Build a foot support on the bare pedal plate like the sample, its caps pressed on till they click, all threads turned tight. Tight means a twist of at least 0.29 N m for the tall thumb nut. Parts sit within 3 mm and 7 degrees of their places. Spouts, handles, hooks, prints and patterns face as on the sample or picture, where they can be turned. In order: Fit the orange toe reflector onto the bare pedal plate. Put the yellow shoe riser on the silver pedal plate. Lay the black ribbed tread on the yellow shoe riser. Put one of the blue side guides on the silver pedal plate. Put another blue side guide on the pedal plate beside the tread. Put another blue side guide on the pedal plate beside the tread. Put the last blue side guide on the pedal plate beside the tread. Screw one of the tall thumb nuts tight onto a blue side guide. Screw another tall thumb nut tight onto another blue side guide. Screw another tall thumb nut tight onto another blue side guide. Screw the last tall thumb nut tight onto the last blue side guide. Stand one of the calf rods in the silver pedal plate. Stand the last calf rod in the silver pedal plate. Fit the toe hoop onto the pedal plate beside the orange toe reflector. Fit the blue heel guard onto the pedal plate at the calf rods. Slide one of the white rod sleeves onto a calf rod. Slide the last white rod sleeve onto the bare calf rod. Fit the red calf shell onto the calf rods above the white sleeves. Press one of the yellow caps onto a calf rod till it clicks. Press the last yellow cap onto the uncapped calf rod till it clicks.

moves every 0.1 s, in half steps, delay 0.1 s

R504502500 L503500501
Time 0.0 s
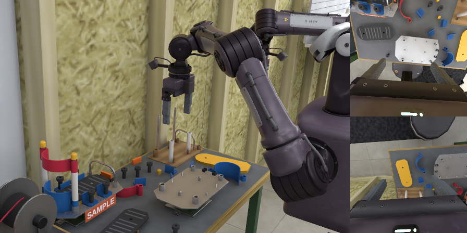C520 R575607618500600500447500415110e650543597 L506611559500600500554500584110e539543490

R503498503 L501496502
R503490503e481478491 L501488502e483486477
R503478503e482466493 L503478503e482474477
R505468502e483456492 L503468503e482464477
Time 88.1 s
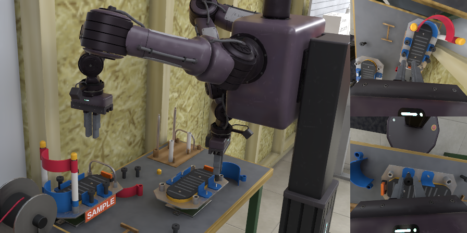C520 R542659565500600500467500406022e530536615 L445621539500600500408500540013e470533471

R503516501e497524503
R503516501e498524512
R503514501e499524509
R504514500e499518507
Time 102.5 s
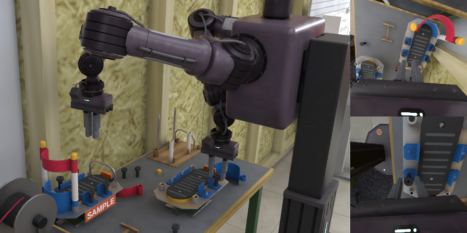C520 R542664565500600500407500536031e530548622 L445621539500600500408500540013e470533471

R503502501501382502500e498492496
R503502501501384502500e498498496
R503502501502384499500e499500498
R504502500502384499500e499500498
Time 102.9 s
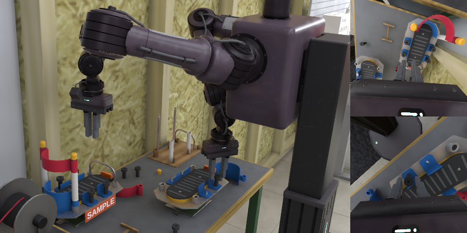C520 R542664565499600500413500450031e530548621 L445621539500600500408500540013e470533471

R503502501500384500500
R503502501500392500469
R504502498500432500500
R504502498500476500500
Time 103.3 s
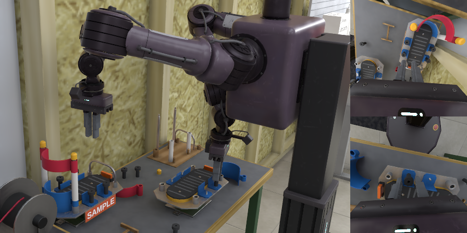C520 R542664565499600500477500403031e529544618 L445621539500600500408500540013e470533471

hold
hold
hold
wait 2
R503502501500548500500
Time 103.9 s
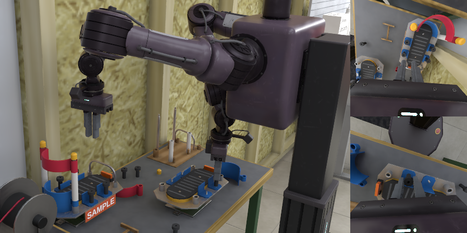C520 R542664565500600500481500402022e529543617 L445621539500600500408500540013e470533471

R503502501500598500500
R503502501500616500500
R503502501501616502500
R504502500501616502500
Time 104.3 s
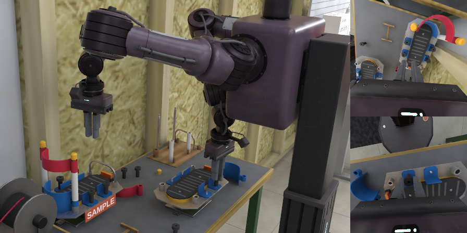C520 R542664565500600500430500429022e530549622 L445621539500600500408500540013e470533471

R504502500498618501500
R504502500500616500500
R504502500501616502500
R504502500501618502500
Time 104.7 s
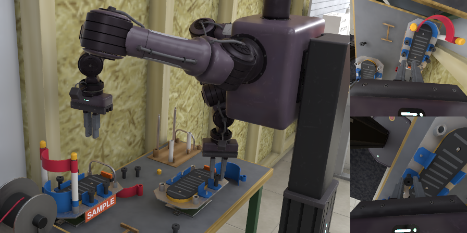C520 R542664565500600500402500520022e534559629 L445621539500600500408500540013e470533471

R504502500501616502500
R504502500501616502500
R504502500501616502500
R506502499501616502500e508524503
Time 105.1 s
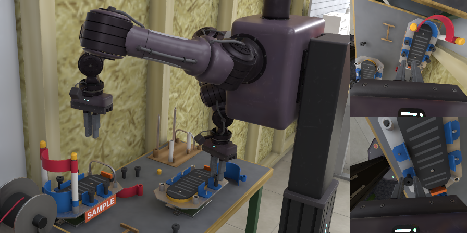C520 R542664565500600500444500583022e537565632 L445621539500600500408500540013e470533471

R506502499501616502500e497500497
R506502499500616500500
R506502499500616500500e495494493
R506502499500616500500
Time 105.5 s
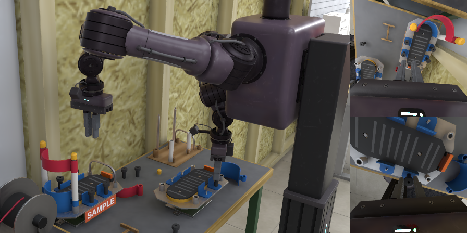C520 R542664565500600500529500596022e539569634 L445621539500600500408500540013e470533471

R506502498500616500500e495498493
R506502498500616500500e493494494
R506502498500616500500e496500495
R506502498500616500500e495498493
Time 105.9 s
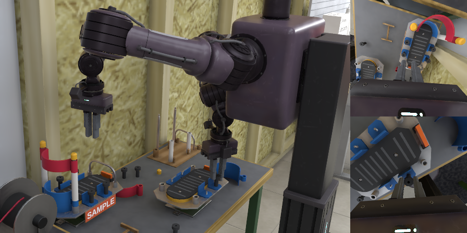C520 R542664565500600500596500528022e539569634 L445621539500600500408500540013e470533471

R504502498500616500500e495498493
R504502498500616500500e494496492
R504502498500616500500e498504496
R504502498500618500500e497500497
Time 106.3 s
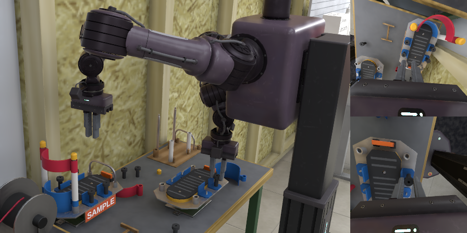C520 R542664565500600500588500453022e538568634 L445621539500600500408500540013e470533471

R504502498500608500500e495498493
R504502498500566500500
R504502498500524500500
hold
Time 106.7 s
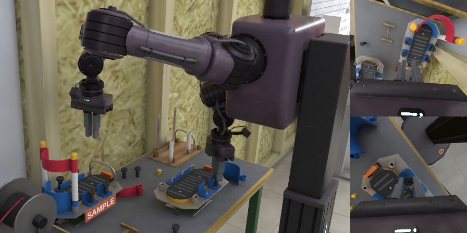C520 R542664565500600500534500406022e539569634 L445621539500600500408500540013e470533471

hold
R504502498500500500510
R504502498500500500509
hold
R502502499500498500500
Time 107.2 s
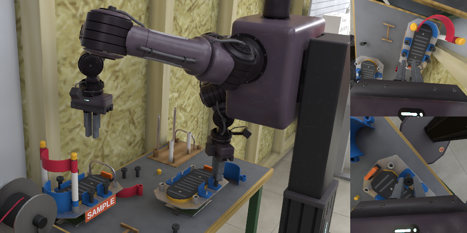C520 R542664565500600500532500405024e539569634 L445621539500600500408500540013e470533471

R503502501500490500500
R503502503500450500500
R505502502500406500500e483468486
R504500500501388502500
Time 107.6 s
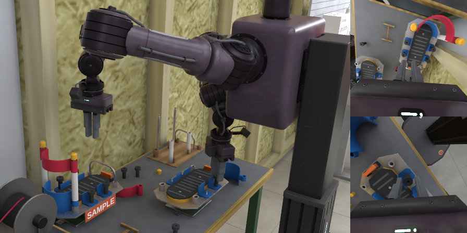C520 R542664565500600500547500412031e538568634 L445621539500600500408500540013e470533471

R504500498501384502500
R504502500500384500500e483462481
R503502501500384500500
R503502501500384500500
